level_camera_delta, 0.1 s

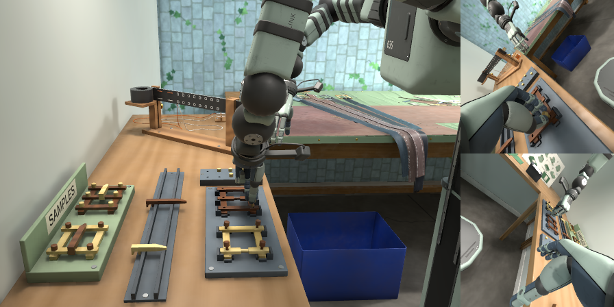R 144 331 1063, 1 100 0, -38 1 -92, 81, tips 13 -10 103, 18 89 104, 3 90 105, -11 90 102. L 45 350 730, -1 100 0, 6 0 -100, 1, tips 12 -32 104, 20 -48 106, 5 -43 104, -8 -35 49. Base. Camera 399, 0 34 94, 100 -1 0

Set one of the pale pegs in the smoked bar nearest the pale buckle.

L500502500500500500499t501496499i499505499m500499501r500500501 B500500500
